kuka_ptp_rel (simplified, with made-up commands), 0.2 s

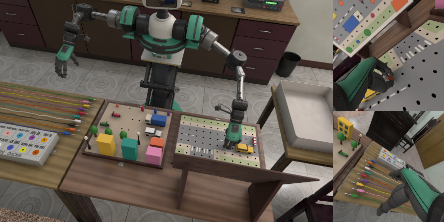R joints 85 98 -65 119 77 -68 35, 459 -422 1024, 1 0 -100, 98 -17 1, 96, tips 15 -12 123, 21 106 124, 4 106 125, -13 107 122, -28 104 102. L joints 67 65 -62 68 77 -48 3, 615 483 845, -1 -2 -100, -100 -3 1, 8, tips 15 -34 124, 24 -57 125, 6 -56 125, -10 -43 56, -22 -42 51. Torso joints 226. Base. Camera 1331 264 1790, -67 -10 -73, -21 98 5

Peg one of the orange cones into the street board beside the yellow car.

R: PTP_REL {A1 0.01, A2 0.05, A3 0.01, A4 0.03, A5 0.03, A6 0.02, A7 -0.02}
L: PTP_REL {A1 0.00, A2 0.06, A3 0.00, A4 0.10, A5 -0.02, A6 0.00, A7 0.06}
L: GRIP(0.0)
